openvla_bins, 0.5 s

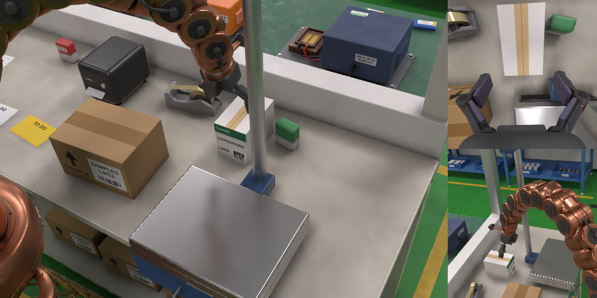R 17 -106 1152, 22 50 84, 85 33 -42, 96. Camera 919, -8 -70 -71

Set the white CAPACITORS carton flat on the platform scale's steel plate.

141 138 158 130 128 127 255
